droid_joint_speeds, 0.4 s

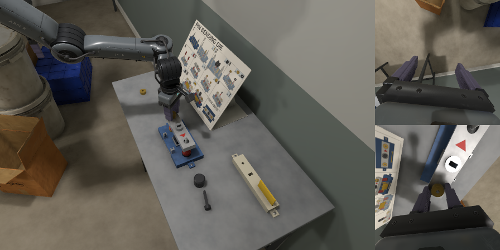R joints 33 -1 29 57 75 -73 139, 493 -434 119, 0 0 -100, -86 -52 0, 38. L joints -50 9 -7 134 -4 -84 -13, 150 220 153, 0 0 -100, 48 88 0, 94. Torso joints 669. Base. Camera 215 -1030 818, 32 56 -76, 86 -51 -1

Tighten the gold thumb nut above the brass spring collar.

[-0.30, 0.17, -0.45, 0.25, -0.53, -0.45, -1.21, 0.59, 0.00, 0.00, 0.00, 0.00, 0.00, 0.00, 0.00, 0.00, -0.001, 0.000, 0.000, 0.000]
